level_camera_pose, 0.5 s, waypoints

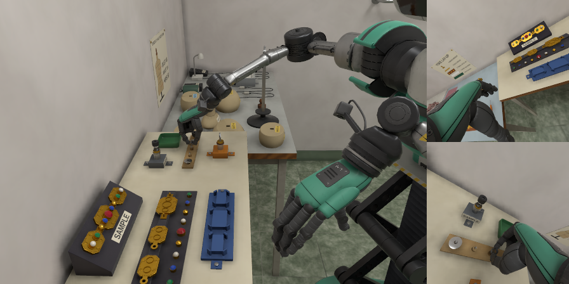R -100 527 1004, 1 100 0, -94 1 33, 5, tips 16 32 123, 16 59 125, 7 45 63, -10 42 56, -22 42 51. L 143 395 417, 0 100 0, 97 0 24, 96, tips 15 12 123, 21 -106 124, 4 -106 125, -12 -107 122, -28 -104 102. Base. Camera 1388, -2 47 88, 100 5 0
R475632501501600500406501533005t500500500i500500500m500500500r500500500l500500500 L536599354500600500597500524096t500500500i500500500m500500500r500500500l500500500 B500500500

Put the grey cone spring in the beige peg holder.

R475634501501600500406501533000t501508498i501490497l501499501
